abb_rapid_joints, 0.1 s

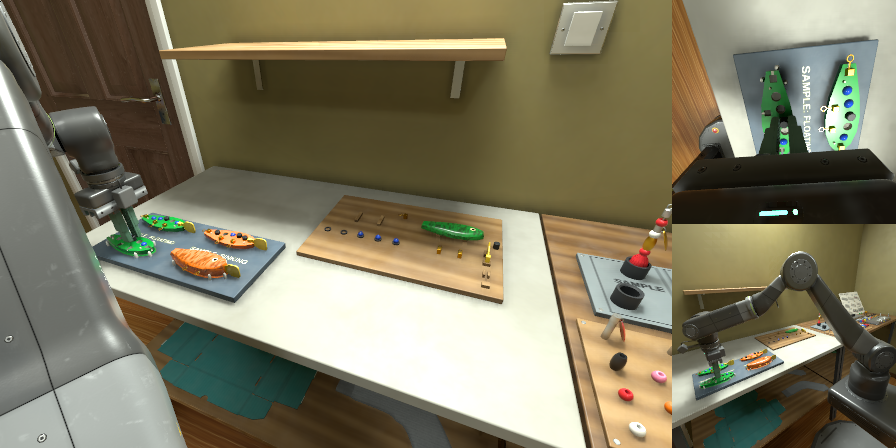R joints -60 52 54 0 73 -29, 440 523 46, 1 0 -100, 100 -2 1, 11. Torso joints 338. Base. Camera 67 -121 421, 78 34 -53, 38 -93 -3
MoveAbsJ [-59.9,52.3,54.1,-0.4,73.4,-29.1], vmax, fine, tool0;
g_MoveTo 10.6;
Set_torso [337.8];
Set_base [0.0,0.0,0.0];

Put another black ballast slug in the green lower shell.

MoveAbsJ [-59.9,52.5,54.2,-0.4,73.2,-29.1], vmax, fine, tool0;
g_MoveTo 25.6;
Set_base [-0.1,0.0,0.0];
